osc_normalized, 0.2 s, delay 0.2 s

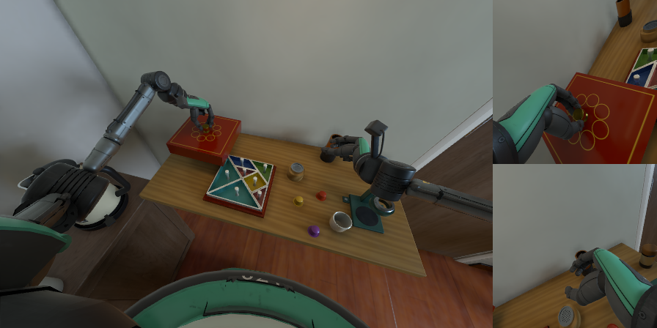R 502 -202 175, 59 57 -58, 69 -72 0, 29, tips 15 25 124, 23 69 125, 6 69 125, -10 40 66, -21 39 60. L 598 245 142, 1 0 -100, -76 65 0, 17, tips 15 -30 124, 24 -65 126, 6 -60 125, -10 -43 56, -22 -42 50. Base. Head 8 48. Camera 96 11 543, 63 9 -77, 13 -99 -1

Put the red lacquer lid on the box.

[0.000, 0.000, 0.000, 0.000, 0.000, 0.000, 0.38, 0.000, 0.000, 0.000, 0.000, 0.000, 0.000, 0.000, 0.000, 0.000, 0.000, 0.000, 0.000, 0.000, 0.000, 0.000, -0.203, -0.213, 0.007, -0.004, 0.001, -0.006, 0.95, 0.003, 0.006, 0.004, 0.000, 0.000, 0.000, 0.000, 0.000, 0.000, 0.000, 0.000, 0.000, 0.000, 0.000, 0.000, 0.000, 0.000, 0.000, 0.000, 0.000]
